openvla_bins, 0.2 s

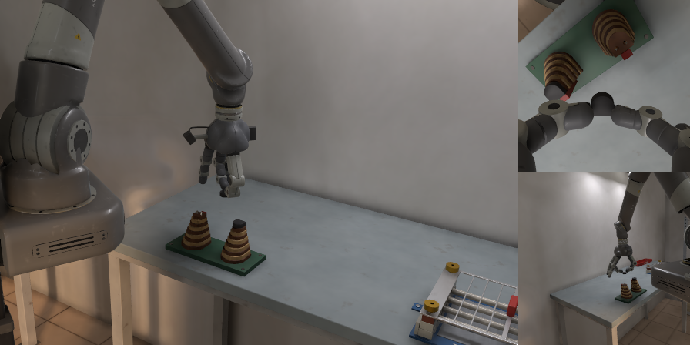R -74 43 1298, -4 94 35, -35 -34 87, 17, tips 0 -22 158, 30 100 174, 0 18 160, -30 96 176. Base. Camera 638, 5 -94 -35

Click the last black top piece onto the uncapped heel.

102 135 130 132 58 104 4 128 128 128 128 128 128 128 128 128 128 128 128 128 128 128
